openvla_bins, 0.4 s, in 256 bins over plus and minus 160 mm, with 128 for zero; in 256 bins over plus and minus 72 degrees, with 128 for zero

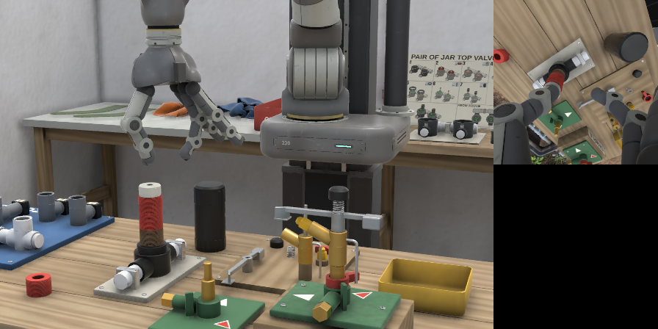R -136 -26 1299, 1 98 21, 85 -12 51, 47, tips 0 -37 176, 30 120 161, 0 33 178, -30 122 160. Camera 456, -1 -98 -21

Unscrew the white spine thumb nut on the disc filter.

121 131 116 128 153 134 80 128 128 128 128 126 130 128 128 128 128 128 128
